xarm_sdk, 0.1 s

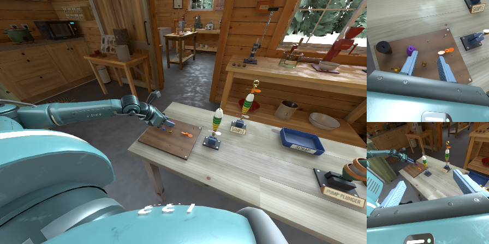R 288 -308 364, 54 79 -28, 83 -56 3, 110. L 469 314 78, 63 -31 -72, -44 -90 1, 46. Base. Head 28 41. Camera 104 40 473, 66 35 -66, 47 -88 0
right.set_servo_cartesian([288.2, -307.8, 363.6, 173.4, -73.5, 62.4])
right.set_gripper_position(850)
left.set_servo_cartesian([469.4, 313.6, 78.3, 179.5, -44.2, -25.6])
left.set_gripper_position(355)
base.move(0.0, 0.0, 0.0)
head.move(28.0, 41.3)

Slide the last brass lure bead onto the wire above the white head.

right.set_servo_cartesian([288.2, -308.0, 363.5, 173.3, -73.5, 62.4])
left.set_servo_cartesian([469.5, 313.3, 77.9, 179.9, -43.9, -25.7])
base.move(0.0, 0.1, 0.0)
head.move(27.8, 41.3)
